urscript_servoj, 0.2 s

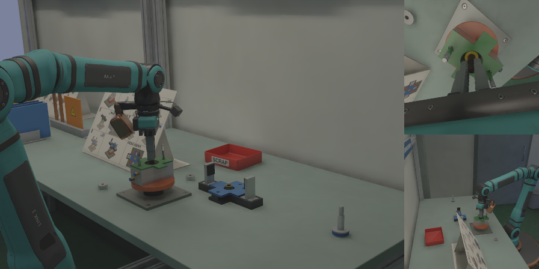R joints -19 -21 122 0 79 -120, 415 121 127, 0 0 -100, -66 -75 0, 11. Camera -416 -1111 584, 62 74 -26, 76 -65 -4
servoj([-0.3289, -0.3697, 2.1323, -0.0019, 1.3815, -2.0866])
rq_move(230)

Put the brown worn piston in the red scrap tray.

servoj([-0.3294, -0.3735, 2.1054, -0.0020, 1.4123, -2.0859])
rq_move(254)
